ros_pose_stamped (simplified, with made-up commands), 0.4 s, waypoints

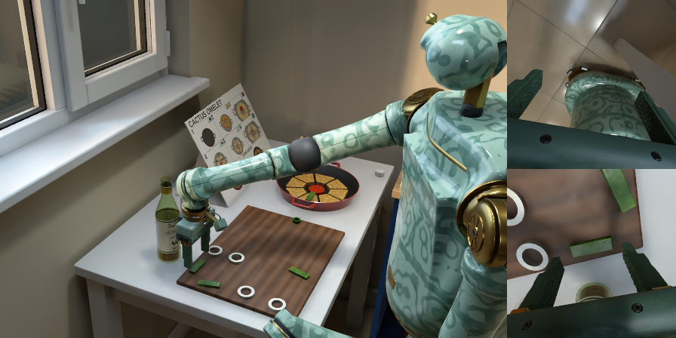R 596 -201 816, 0 -1 -100, 43 90 -1, 70. L 377 165 709, 0 0 -100, 0 -100 0, 110. Base. Camera 442 931 1662, 1 -89 -46, -100 -4 4
right_pose: {position: {x: 0.5962, y: -0.2010, z: 0.8156}, orientation: {x: 0.221, y: 0.975, z: -0.005, w: 0.001}}
right_gripper: {position: 0.0696}
left_pose: {position: {x: 0.3769, y: 0.1649, z: 0.7094}, orientation: {x: -1.000, y: 0.000, z: 0.000, w: 0.000}}
left_gripper: {position: 0.1100}
base: {forward: 0.0000, left: 0.0000, turn_left: 0.000}

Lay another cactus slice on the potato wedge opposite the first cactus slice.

right_pose: {position: {x: 0.5950, y: -0.2007, z: 0.7867}, orientation: {x: 0.227, y: 0.974, z: -0.001, w: -0.001}}
left_pose: {position: {x: 0.3770, y: 0.1650, z: 0.7094}, orientation: {x: -1.000, y: 0.000, z: 0.000, w: 0.000}}
base: {forward: 0.0001, left: 0.0001, turn_left: 0.000}
